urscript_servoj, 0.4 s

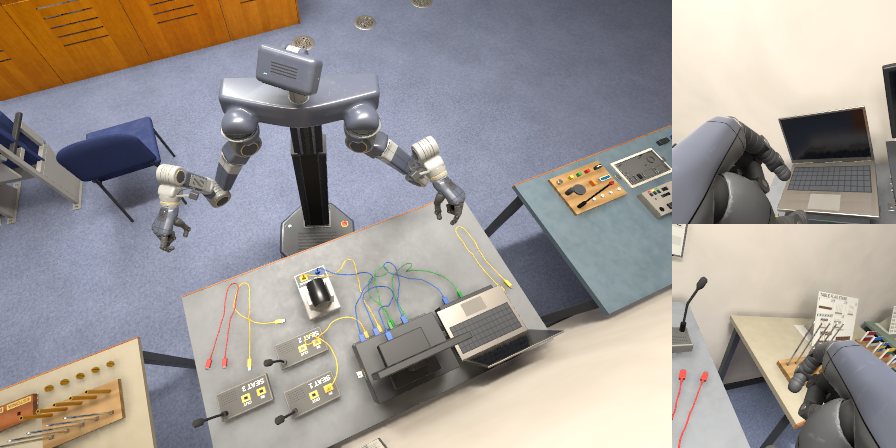R joints 63 41 -14 118 38 -104 10, 427 -434 391, 33 11 -94, 86 -44 25, 32, tips 16 13 112, 16 77 109, 7 44 74, -10 40 66, -22 39 59. L joints 74 59 -26 121 36 -105 40, 411 468 478, 47 2 -88, -60 -72 -34, 17, tips 15 -24 124, 16 -69 125, 6 -44 74, -10 -40 66, -21 -39 59. Torso joints 710. Base. Camera 886 88 1477, -43 2 -90, 4 100 0
servoj([1.0991, 0.7179, -0.2522, 2.0559, 0.6632, -1.8075, 0.1750]) # right
rq_move(169) # right
set_thumb([0.016, 0.013, 0.112]) # right
set_index([0.016, 0.077, 0.109]) # right
set_middle([0.007, 0.044, 0.074]) # right
set_ring([-0.010, 0.040, 0.066]) # right
set_little([-0.022, 0.039, 0.059]) # right
servoj([1.2979, 1.0239, -0.4529, 2.1098, 0.6341, -1.8390, 0.7021]) # left
rq_move(210) # left
set_thumb([0.015, -0.024, 0.124]) # left
set_index([0.016, -0.069, 0.125]) # left
set_middle([0.006, -0.044, 0.074]) # left
set_ring([-0.010, -0.040, 0.066]) # left
set_little([-0.021, -0.039, 0.059]) # left
set_torso([0.710])
set_base([0.000, 0.000, 0.0000])

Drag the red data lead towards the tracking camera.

servoj([1.1026, 0.5167, -0.3548, 1.8808, 0.7610, -1.6868, -0.3029]) # right
rq_move(223) # right
set_thumb([0.017, 0.029, 0.107]) # right
set_index([0.018, 0.066, 0.108]) # right
set_ring([-0.010, 0.040, 0.065]) # right
set_little([-0.021, 0.039, 0.059]) # right
set_index([0.015, -0.069, 0.125]) # left
set_ring([-0.010, -0.040, 0.067]) # left
set_little([-0.022, -0.039, 0.059]) # left
set_base([0.000, 0.000, -0.0001])
